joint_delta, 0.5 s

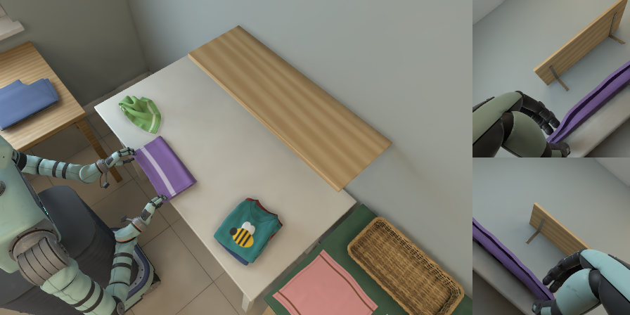R joints 8 34 -53 105 -75 -61 134, 435 -125 7, 86 17 -49, 50 0 87, 22, tips 13 22 104, 18 57 105, 3 57 105. L joints 3 30 -43 104 -83 -48 132, 451 141 9, 85 -17 -50, -50 0 -86, 21, tips 13 -22 104, 18 -56 105, 4 -56 105. Torso joints 230. Base. Camera 315 -739 1276, 33 39 -86, 77 -64 0

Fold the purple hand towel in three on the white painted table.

R496505504520511504481483t500507500i500489500m500491500 L494504505522513507478485t500493500i500509500m500509500 B500500500
